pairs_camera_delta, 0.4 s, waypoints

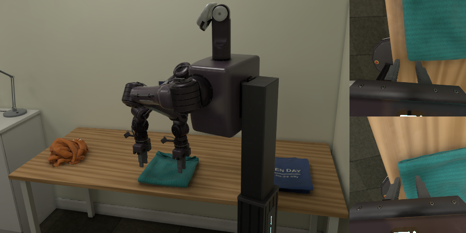R -161 239 1822, 5 94 34, 38 -33 86, 33. L 35 256 1744, 4 94 34, 39 -32 86, 36. Base. Camera 938, -5 -94 -33

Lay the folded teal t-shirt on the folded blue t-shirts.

R: position x=-3 y=+40 z=-4 rotation rx=-0.5 ry=-6.2 rz=-1.9 | L: position x=+9 y=+34 z=+16 rotation rx=+0.0 ry=-6.4 rz=-2.3 | base forward=+0 left=+0 turn_left=+0.0
